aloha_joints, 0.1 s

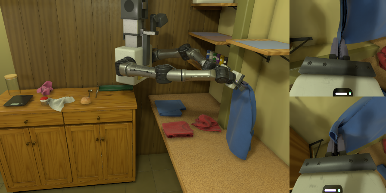R joints 96 20 -91 38 -47 36 47, 838 -156 481, 69 62 -37, -29 -23 -93, 5. L joints 107 -13 -118 44 55 -70 1, 763 -52 480, 86 34 -37, -35 -14 -93, 5. Torso joints 584. Base. Camera 871 -1471 891, -43 82 -39, 88 47 2
[1.868, -0.231, -2.051, 0.761, 0.958, -1.227, 0.013, 0.05, 1.670, 0.348, -1.587, 0.656, -0.815, 0.629, 0.815, 0.06, 0.584, 0.000, 0.000, 0.000]

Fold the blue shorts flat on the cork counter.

[1.852, -0.233, -2.062, 0.724, 0.934, -1.199, 0.008, 0.00, 1.649, 0.287, -1.535, 0.544, -0.788, 0.653, 0.738, 0.02, 0.584, 0.000, 0.000, 0.000]
